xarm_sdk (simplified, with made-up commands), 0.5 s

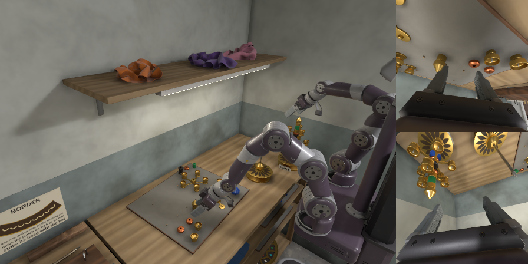R 372 -270 379, 60 -15 -79, 25 97 0, 94. L 485 395 68, 55 26 -80, -43 90 0, 62. Base. Camera -61 1011 843, 60 -67 -43, -74 -67 2
right.set_servo_cartesian([372.0, -270.0, 378.6, 179.8, 37.8, 165.5])
right.set_gripper_position(850)
left.set_servo_cartesian([485.3, 394.5, 68.2, -179.9, 37.2, -154.6])
left.set_gripper_position(562)
base.move(0.0, 0.0, 0.0)

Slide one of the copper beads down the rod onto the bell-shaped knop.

right.set_servo_cartesian([372.1, -270.0, 378.6, 179.8, 37.8, 165.5])
left.set_servo_cartesian([493.4, 436.2, 51.1, -180.4, 37.4, -150.9])
